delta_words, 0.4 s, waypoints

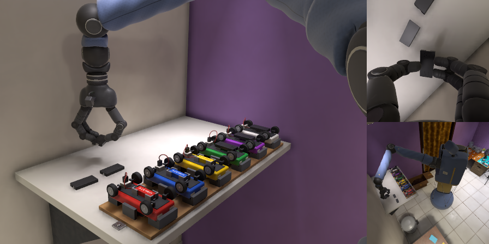R -245 360 909, 0 100 0, -99 0 13, 25, tips 0 -26 159, 15 21 159, -15 21 159. Base. Camera 1231, 1 31 95, 100 -3 0

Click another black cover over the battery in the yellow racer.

R right 54 up 41 near 17 ccw 9 tipright 1 close 15t500506497i500497499m500497499 B500500500
